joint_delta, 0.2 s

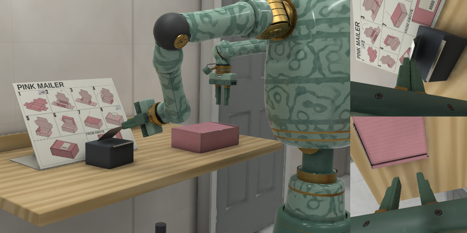R joints 86 24 -95 84 112 -97 -3, 505 -111 164, -1 0 -100, 100 5 -1, 30. L joints 68 81 -120 117 -21 -70 60, 432 443 138, 92 19 -34, -33 -7 -94, 0. Torso joints 392. Base. Camera -714 1315 386, 72 -68 -15, -69 -73 1

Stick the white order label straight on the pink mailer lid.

L515520512521512519469500 B500500500
